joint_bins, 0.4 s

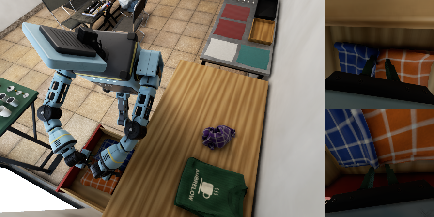R joints 88 17 -94 63 83 -80 -33, 504 -128 711, -24 -3 -97, 96 -16 -24, 32. L joints 92 1 -102 42 85 -81 114, 543 86 716, -19 17 -97, 91 -33 -24, 32. Torso joints 436. Base. Camera 658 482 1852, -48 -15 -86, -21 98 -5

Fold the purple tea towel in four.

141 137 125 152 124 127 144 74 140 144 131 163 123 130 151 73 128 128 128 128
